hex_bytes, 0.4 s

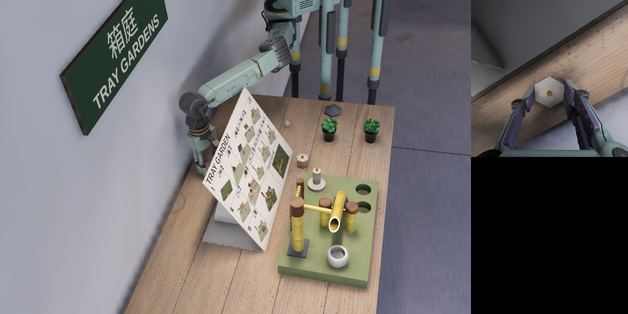R -206 1219 1226, 8 99 -8, -73 0 -68, 48. Base. Camera 2091, -7 69 72, 100 10 0

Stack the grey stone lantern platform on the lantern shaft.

813802748800800800AE4800800800
